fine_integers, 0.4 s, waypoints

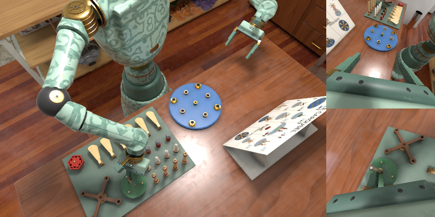R 477 -507 864, 19 -54 -82, -94 -34 0, 13. L 454 255 945, -6 -77 -63, -100 9 0, 110. Base. Camera 716 -517 1765, -35 33 -88, 75 66 -5
47734,-50705,86354,22183,-15518,6934,1317,45443,25502,94462,16078,-17552,7683,11000,0,0,0

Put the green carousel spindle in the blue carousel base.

47756,-50670,86560,22183,-15516,6929,17,45444,25510,94457,16076,-17550,7684,11000,1,-1,0
